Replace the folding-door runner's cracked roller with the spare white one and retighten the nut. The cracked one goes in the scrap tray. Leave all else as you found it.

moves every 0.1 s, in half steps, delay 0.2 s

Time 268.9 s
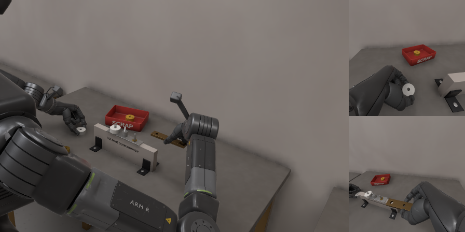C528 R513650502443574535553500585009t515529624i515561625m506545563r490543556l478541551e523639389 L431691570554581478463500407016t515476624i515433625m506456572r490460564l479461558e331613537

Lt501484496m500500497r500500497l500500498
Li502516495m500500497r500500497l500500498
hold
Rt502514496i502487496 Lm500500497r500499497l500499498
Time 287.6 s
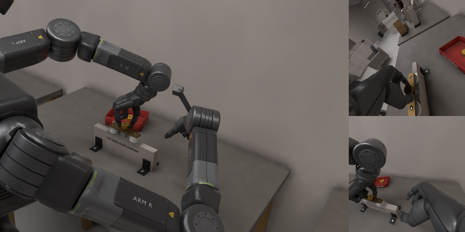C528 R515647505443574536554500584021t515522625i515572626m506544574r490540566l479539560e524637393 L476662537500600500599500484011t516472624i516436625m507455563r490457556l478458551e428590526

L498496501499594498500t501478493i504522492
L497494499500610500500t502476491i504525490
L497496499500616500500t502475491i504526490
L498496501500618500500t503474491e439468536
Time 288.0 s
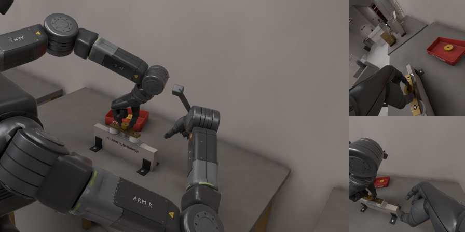C528 R514647505443574536553500584021t515522625i515572626m506544574r490540566l479539560e524637393 L476662537500600500581500442010t515471624i517436625m507455563r490457556l478458551e424584529

L498496501500616500500i501527489
L501496502499616498500t510468487i495529485
L498496501499614498500t513467486i497531484
L493496499500614500500t510472489i505525489
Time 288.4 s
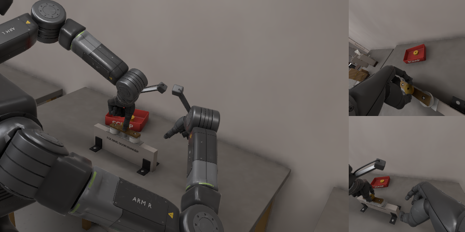C528 R514647505443574536553500584021t515522625i515572626m506544574r490540566l479539560e524637393 L476662537500600500517500402009t510471624i519437626m507455563r490457556l478458551e412579535

L496496500500616500500t505480494i503518494
L499498498500616500500t499486496i502513496e400510537
L499498498499616498500t497491498i501509498e403524533
L499498498499608498500t499497499i500503499e419528525
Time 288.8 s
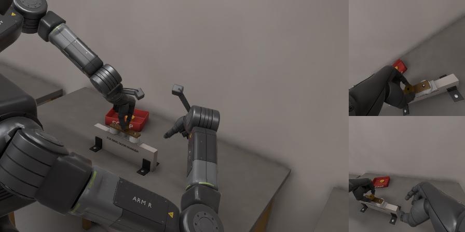C528 R514647506443574536554500584021t515522625i515572626m506544574r490540566l479539560e524637393 L476662537499600500445499416010t521471624i515436625m507455563r490457556l478458551e394577543

L499498498499586498500t501500500i500501500e440528518
L499498498499522498500t501501500i500500499e473540513
L499498498500456500500t500502500i500499500
L498498496500404500500t500502500i500498500
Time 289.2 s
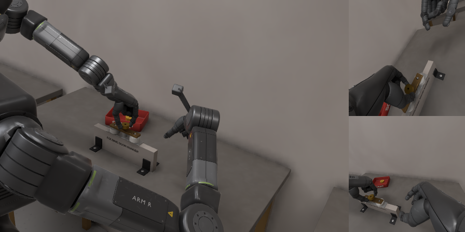C528 R514647506443574536554500584021t515522625i515572626m506544574r490540566l479539560e524637393 L476662537500600500406500465012t521472624i515434626m507455563r490457556l478458551e382583547

L501498497500382500500t499505500i500495500m500500502r500501501l500501501
L501498497500374500500t497504500r500500503l500501504
L500498500502370499500t496503500i500498500m500500506r500501504l500501503
L497498499503370501500t496501500m500500506r500503504l501501506e613506457
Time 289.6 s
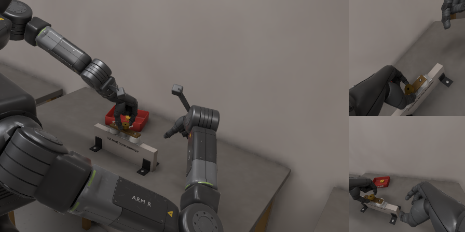C528 R514647506443574536554500584021t515522625i515572626m506544574r490540566l479539560e524637393 L476662537500600499442499419018t520476624i515431626m507455564r490458557l478459552e394586545

L497498499501370502500m500500506r500502505l501501504
L496498497501370502500r500501505l501501504
Re500498500 L496498497499372503500l500500502e585514450
L496498497501374502500m499500502r500500502
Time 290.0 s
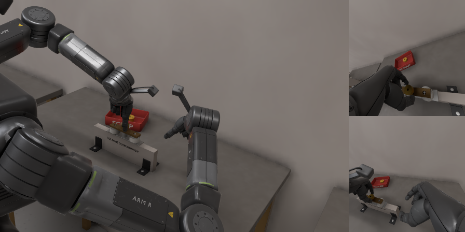C528 R514647506443574535554501584021t515522625i515572626m506544574r490540566l479539560e524637393 L476662537501600499522499402020t516477624i515429626m507456571r490460562l479461558e413589537

L497496499501376502500t499497500i500505500m499501503r500500502l500500501e562514455
L496498497500384500500t499495500i500506500
L498496501500406500500t499495500e536510469
L498498501500474500500t500496499i501506498
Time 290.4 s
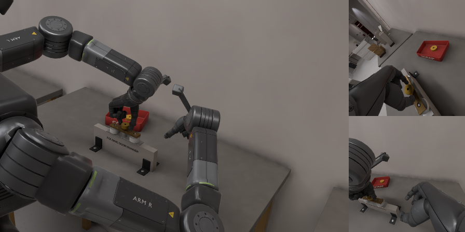C528 R515647505443574536554500584021t515522625i515572626m506544574r490540566l479539560e524637393 L476662537500600500587500450017t515476624i515431626m506456573r490460566l478461560e425592529

L498498501500542500500t501489497i502513496m500500498r500500498l501500498
L497498499500598500500t500498500i500502499m501500500r500500499l501500500
L496498502500618500500t500497500i501506499
L496496502500626500500t501488497i502515496m500500498r500500498l500500498
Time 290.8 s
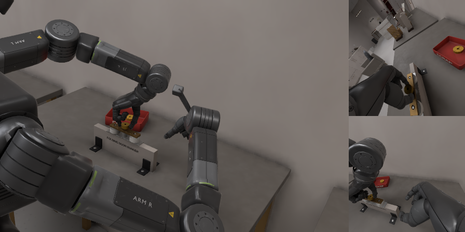C528 R515647506443574536554500584021t515522625i515572626m506544574r490540566l479539560e524637393 L476662537500600500591500458011t515471624i515434625m506457573r490460565l479461559e425589529

L496498502500628500500t502479493i504523492m500500497r500500497
L498498501499628498500t501481494i503519494m500500497
L497498499499626498500t501485496i502515496m500500497r500500497l501500497
L497498499500626500500t501488497i501512497m500500497r500500497
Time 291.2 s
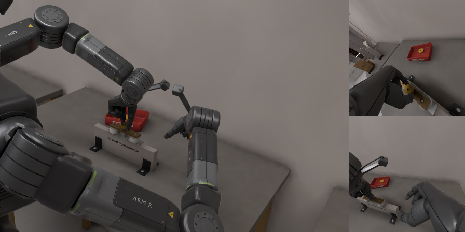C528 R515647505443574536554500584021t515522625i515572626m506544574r490540566l479539560e524637393 L476662537500600500531500405010t515471624i516436625m507457571r490460563l479461557e413581535

L497498499500626500500t501491497i501509497m500500497
L497498499500628500500t500493498i501507498m500500497r500500497l500500498
L497500499499626498500t500496499i501505499
L497498499499616498500t500499500i500502500m500500501r500499500l501500500e414518524
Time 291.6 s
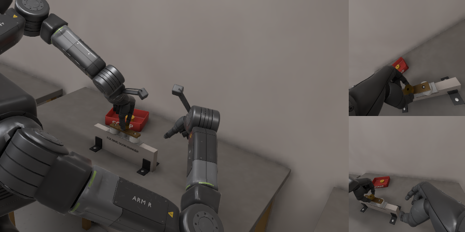C528 R514647506443574536554500584021t515522625i515572626m506544574r490540566l479539560e524637393 L476662537499600500450500413011t516472624i515436625m507456568r490460560l479461555e395579543

L497498499499592498500t500501500i500501500r500500502l500500501
L498500501499528498500t500501500i500500499e472532511
L498500501500458500500t499502500i500499500l500500501
L499500498498404501500t499502500i500498500
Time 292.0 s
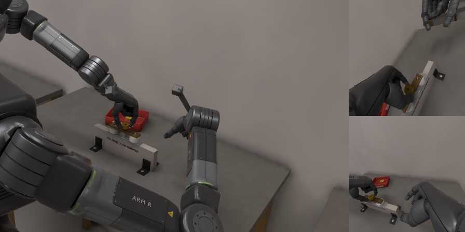C528 R514647506443574536554500584021t515522625i515572626m506544574r490540566l479539560e524637393 L476662537500600500406500465013t516473624i515433626m507457568r491460560l479461554e383581546

L502496499500382500500t500504500i500496500m500500501r500500501
L502496499500374500500t500503500m500500502r500500502l500500502
L500496500502370499500m500500504l500500503
L497498499501368502500m499500504r500500502e611508458
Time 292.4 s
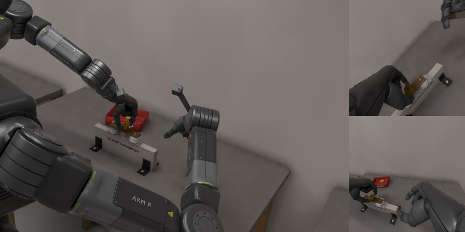C528 R514647506443574536554500584021t515522625i515572626m506544574r490540566l479539560e524637393 L476662537500600499441499419017t515476624i515430626m507456569r491460561l479461555e395585544

L497498499501370502500r500500502l500500502
L499496498501370502500i500501500m500500502l500500502
L499498498501370502500r499500502
L496498497501372502500e574532456
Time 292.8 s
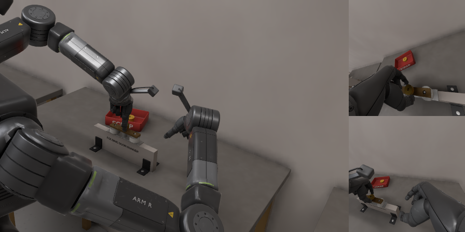C528 R514647506443574536554500584021t515522625i515572626m506544574r490540566l479539560e524637393 L476662537501600499521499402019t515477624i515429626m506457573r491460564l479461558e413588537

L496498497501376502500t499498500i500503500m500500501r500499502e562516455
L497496499500386500500t499496500i500506500
L497498499500406500500t500496500e536510469
L496500500500472500500t500496500
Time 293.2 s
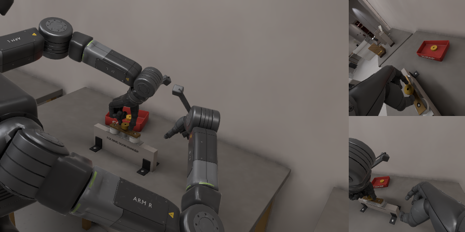C528 R515647506443574536554500584021t515522625i515572626m506544574r490540566l479539560e524637393 L476662537500600500587500450017t515476624i515431626m507457574r490460566l478461559e425592529

L496498502502542499500t501493498i501509497m500500499r500500499l500500499
L498496501501596497500t502484495i503518494m500500497r500500497l500500497
L496498502500618500500t502479493i504522492l501500497
L498496501500626500500t502478492i504524491m500500497r500500497
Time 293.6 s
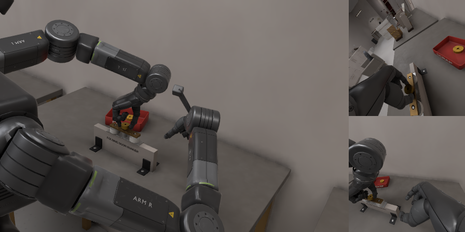C528 R515647506443574536554500584021t515522625i515572626m506544574r490540566l479539560e524637393 L476662537500600500591500458011t515472624i515435625m507457574r491459566l478461559e425590529

L498496501500626500500t502476491i504525490m500500497r499500497l501499498
L498496501500628500500t502475491i505525490m500500497l501500498
L498496501500628500500t502477492i504524491m500500497r500500497l500500498
L498498501500626500500t502480493i503521492m500500497l500500498
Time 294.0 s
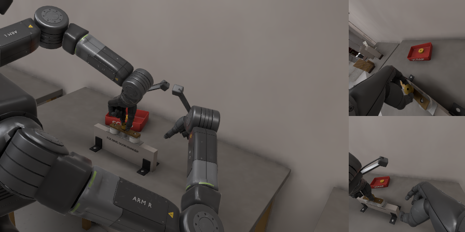C528 R515647505443574536554500584021t515522625i515572626m506544574r490540566l479539560e524637393 L476662537500600500531500405009t515471623i515436625m507457570r490459562l479460556e413582535

L498498501499626498500t505482494i498519493m500500497r500499497l500500498
L497498499499626498500t504485496i502515496m500500497l500499498
L497498499500626500500t502490497i501510497r500500498
L497498499500614500500t499496499i501504499m500500501r500501501l500500501e419512521
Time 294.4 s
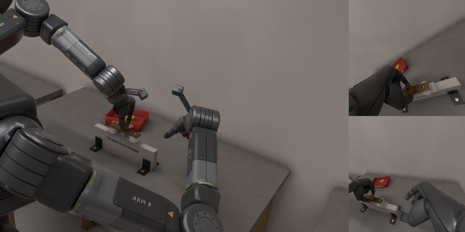C528 R514647506443574536554500584021t515522625i515572626m506544574r490540566l479539560e524637393 L476662537500600500450500413010t515472624i515436625m507457566r490459559l479460553e395579543

L497498499500598500500t498501500i501500500
L498498501499562498500t498502500i501500499
L500498500499528498500t498502500i500500499m500500501
Lt499502500i500499500
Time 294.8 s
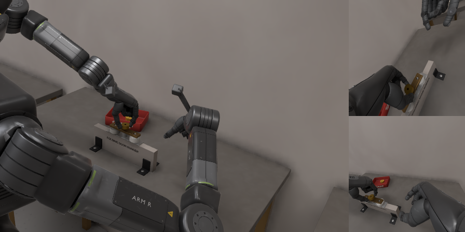C528 R514647506443574536554500584021t515522625i515572626m506544574r490540566l479539560e524637393 L476662537500600501405500467012t516472624i515434626m507457566r490460559l478460554e383580546

L499498498t499503500i500498500
Li500498500
Lt500503500m500500501r500500501
Li500499500m500500504r500500502l500500502
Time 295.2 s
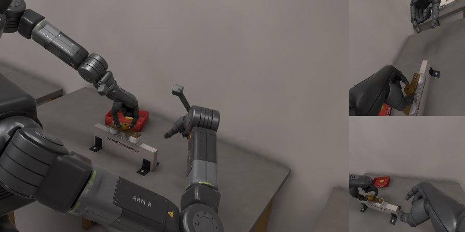C528 R514647506443574536554500584021t515522625i515572626m506544574r490540566l479539560e524637393 L476662537500600500404500473017t514476624i515431625m507457567r490460559l478460554e383580546

L500500500t501501500i500499500m500500505
Lm499500505r500500502
Li500499500m499500504r500500502l500500502
Lr500500502
Lr500500502
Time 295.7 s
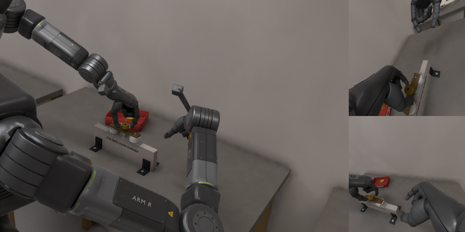C528 R514647506443574536554500584021t515522625i515572626m506544574r490540566l479539560e524637393 L476662537500600500404500473019t515477624i515430625m506457572r490460562l478460556e383580546

Lr500500502l500500502
L496498497500482500500r500500502e498524505
L496498497500448500500r500500502
L497498499500412500500l501501501
L502496499500388500500l501501501
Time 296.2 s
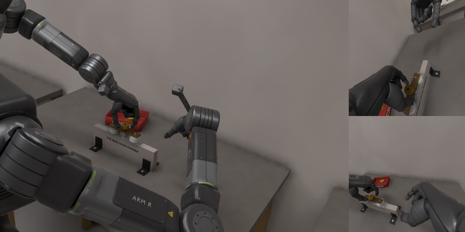C528 R514647506443574536554500584021t515522625i515572626m506544574r490540566l479539560e524637393 L476662537500600500406500467019t515477624i515429625m506457574r490460565l478460558e383583547

L501498497500378500500
L501498497502374499500
L499498498503372501500
L499496498501370502500e609508454
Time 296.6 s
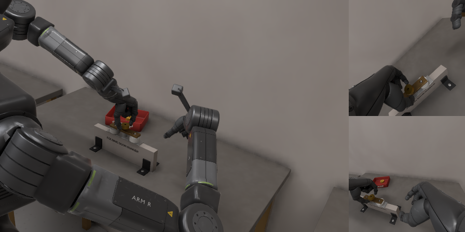C528 R514647506443574536554500584021t515522625i515572626m506544574r490540566l479539560e524637393 L476662537500600499451499413019t515477624i515429625m506457574r490460566l479461560e397586544

L497496499501372502500
L497496499501372502500
L496498497501372502500
L496498497500372500500e570526456
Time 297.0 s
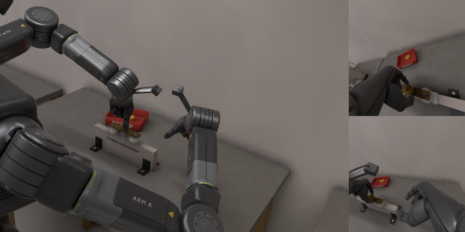C528 R514647506443574536554500584021t515522625i515572626m506544574r490540566l479539560e524637393 L476662537501600500531500405019t515477624i515429625m506457574r490460566l479461560e415589536

L497498499500378500500t500496500i500503500e557514457
L498496501500390500500
Li500503500
L497498499500508500500t500497500i500504500
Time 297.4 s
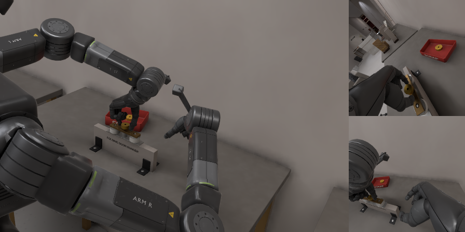C528 R515647506443574536554500584021t515522625i515572626m506544574r490540566l479539560e524637393 L476662537500600500591500458017t515476624i516430625m506457574r490460566l479461560e426593528

L496498500500574500500
L496498500499610498500
L496498502499624498500t501487496i502515495m500499498r500499498l500500498
L498498501500628500500t502472489i504529488m500500497r500500497e444450531
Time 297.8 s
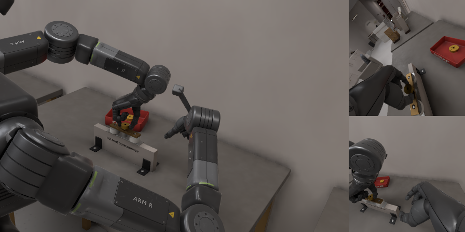C528 R514647506443574536554500584021t515522625i515572626m506544574r490540566l479539560e524637393 L476662537500600500586500450013t515473624i515433625m506457574r490460566l479461560e423590530

L498498501500628500500t504463483i506535482m500500497l501500497
L498498501500626500500i505534483m500500497r500500497
L498498501499626498500t505463483i503535483m500500497r500500497l501499497
L496498502500628500500t505464484i505533484m500500497r500500497
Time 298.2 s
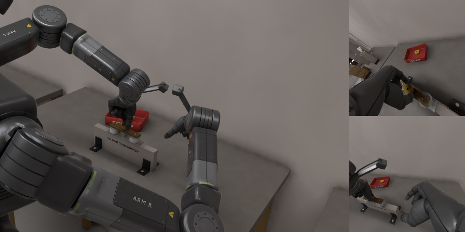C528 R514647505443574536554500584021t515522625i515572626m506544574r490540566l479539560e524637393 L476662537500600500521500402009t515470623i518436624m506457571r490460563l479461557e411582537

L496498502499628498500t504469487i505529487m500500497r500500497l500500498
L496498502500626500500t503474490i504524490m500500497r500500497l500500498e401496530
L498498501499620498500t500486496i502513496m500500499r500500499l500500499
L497500499499610498500t498500500i499500500m500500502r500500502l500500501e428510517
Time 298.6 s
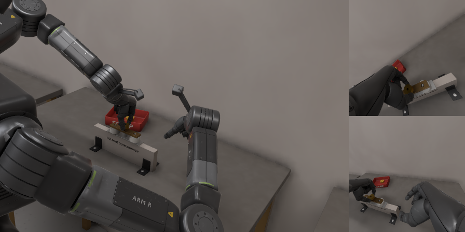C528 R514647506443574536553500584021t515522625i515572626m506544574r490540566l479539560e524637393 L476662537499600500441499419009t517471624i515436624m506457567r491460560l479460554e393580544

L500500500499564498500t500501500i497499500r500500502e450528515
L500498500499492498500t499502500i499499500e487540511
L500498500500428500500t500502500i500499500e528530502
L499498498500390500500t500502500i500498500
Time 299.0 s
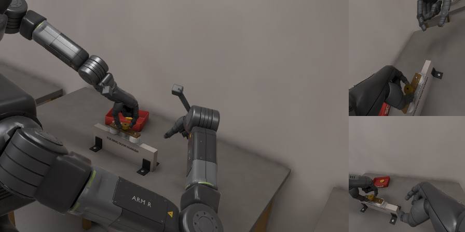C528 R514647506443574536554500584021t515522625i515572626m506544574r490540566l479539560e524637393 L476662537500600500407500464012t516473624i516434625m506457568r491460561l479460555e383583547

L501498497502376499500t500502500i500498500
L501498497502370499500t500502499
L500496500502370499500t500503500m500500502r500500502l500500502e612512462
L497498499501370502500t500502500i499500500m500500504r500500503e605506456
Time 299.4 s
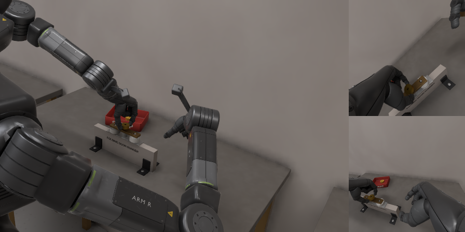C528 R514647506443574536554500584021t515522625i515572626m506544574r490540566l479539560e524637393 L476662537500600499450500413016t516475624i516432625m506457568r491460561l479460555e397586544

L497498499501372502500t500501501i499499500m500500504r499499503
L497498499501370502500r499500502l500500502
L497498499500370500500m500500502r500500502e577534457
L496498497498372501500r500500502l500500502e567518455
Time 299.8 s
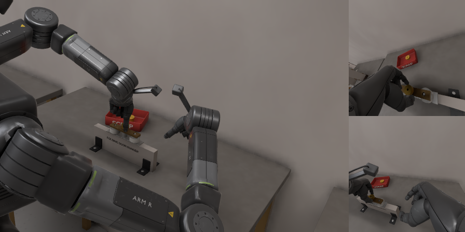C528 R514647506443574536554500584021t515522625i515572626m506544574r490540566l479539560e524637393 L476662537501600500531500405019t515477624i515430625m506457572r490460564l479460557e415590536

L496498497500380500500t500495500i500504500m500500502l501500502
L499494498500392500500e544510463
L497500499t500495500i500504500
L498496501500508500500t500496499i500504499m500499500
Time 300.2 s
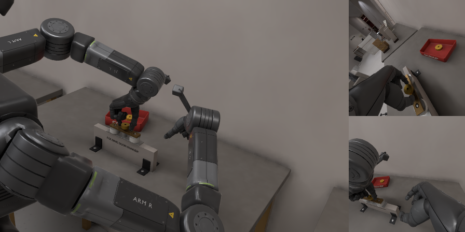C528 R515647506443574536554500584021t515522625i515572626m506544574r490540566l479539560e524637393 L476662537500600500591500458016t515475624i515431625m506457574r490460566l479461559e426593528

L496498500500574500500t501485495i502516495m500500498r500500498l500500498
L496498502500610500500t502475491i504526490m500500497r500500497
L496498502500624500500t502476491i504525490m500500497l500500497
L496498502500626500500t502472488i505528488m500500497r500500497
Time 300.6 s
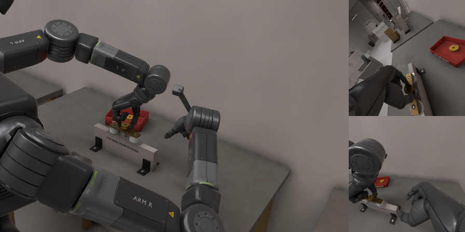C528 R515647506443574536554500584021t515522625i515572626m506544574r490540566l479539560e524637393 L476663537500600500586500449010t516470624i515434625m506457573r490460565l479461559e424589530

L498496501500626500500t503469486i505531486m500500497r500500497l501499498
L498498501500628500500m500500497l501499498
L498498501499626498500t502471488i505528488m500500497r500500497l501499498
L496498502499626498500t502474490i504525490m500500497l500500498
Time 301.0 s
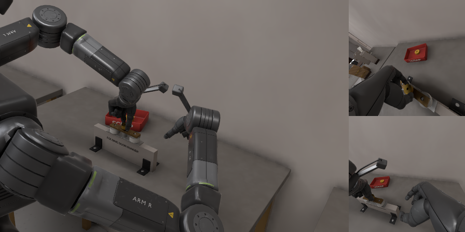C528 R514647505443574536554500584021t515522625i515572626m506544574r490540566l479539560e524637393 L476663537499600500521500402009t516470623i515435624m506457569r490460561l479460556e411582537

L499498503499626498500t502477492i503523492m500500497r500499497l500500498
L498498501500628500500t503479493i502521493m500500497l500500498
L498498501499622498500t501489497i502511497m500500499r500500499l500500499
L497500499499612498500t500499500i500500499m500500502r500501501l500500501e426512518
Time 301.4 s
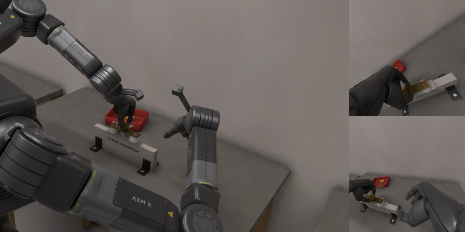C528 R514647506443574536554500584021t515522625i515572626m506544574r490540566l479539560e524637393 L476663537499600500442499419009t515470624i517436625m506457566r490459558l479460553e393580544

L500498500499564498500t499500500i500499500e451528514
L500498500499492498500t499501500i500499500
L500498500500426500500t499501499i500498500r500500501
L500498500500390500500t499502500i500498500
